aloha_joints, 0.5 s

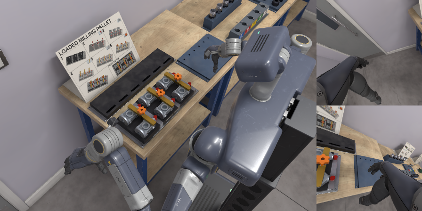R joints 101 85 -90 138 51 -85 76, 330 -365 160, 0 0 -100, 78 -63 0, 80, tips 15 -1 124, 24 94 125, 6 94 126, -10 40 66, -21 39 59. L joints 87 86 -60 107 71 -98 30, 402 438 272, -13 7 -99, -93 -35 10, 96, tips 15 12 123, 21 -106 124, 4 -106 125, -13 -107 122, -28 -104 102. Torso joints 614. Base. Camera -4 662 1215, 31 -50 -81, -83 -56 3
[1.510, 1.509, -1.041, 1.860, 1.247, -1.709, 0.532, 1.00, 0.015, 0.012, 0.123, 0.021, -0.106, 0.124, 0.004, -0.106, 0.125, -0.013, -0.107, 0.122, -0.028, -0.104, 0.102, 1.766, 1.485, -1.562, 2.409, 0.888, -1.476, 1.327, 0.84, 0.015, -0.001, 0.124, 0.024, 0.094, 0.125, 0.006, 0.094, 0.126, -0.010, 0.040, 0.066, -0.021, 0.039, 0.059, 0.614, 0.000, 0.000, 0.000]

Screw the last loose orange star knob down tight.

[1.510, 1.508, -1.043, 1.861, 1.245, -1.707, 0.533, 1.00, 0.015, 0.012, 0.123, 0.021, -0.106, 0.124, 0.004, -0.106, 0.125, -0.013, -0.107, 0.122, -0.028, -0.104, 0.102, 1.845, 1.210, -1.442, 2.410, 0.810, -1.607, 1.026, 0.84, 0.015, -0.001, 0.124, 0.024, 0.094, 0.125, 0.006, 0.094, 0.126, -0.010, 0.041, 0.066, -0.021, 0.039, 0.059, 0.615, 0.000, 0.000, 0.000]
